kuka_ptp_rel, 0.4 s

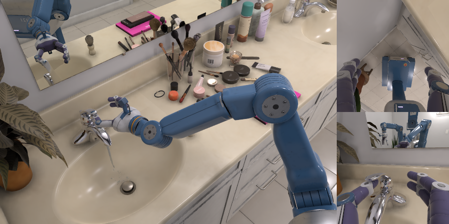R joints 158 17 100 48 42 38, 707 -444 972, 81 -57 -18, -57 -82 1, 58, tips 0 -38 145, 12 37 146, -12 37 146. L joints 162 -15 71 14 -89 95, 533 108 964, 0 0 -100, 0 -100 0, 126, tips 0 75 145, 12 -74 147, -12 -74 147. Torso joints 428. Camera 442 197 1617, 6 -70 -71, -100 -7 -1

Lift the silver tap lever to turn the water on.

R: PTP_REL {A1 -0.06, A2 0.36, A3 -2.00, A4 1.32, A5 -1.25, A6 -2.24}
R: GRIP(57.9)
L: PTP_REL {A1 0.07, A2 -0.02, A3 0.08, A4 0.02, A5 0.03, A6 -0.01}
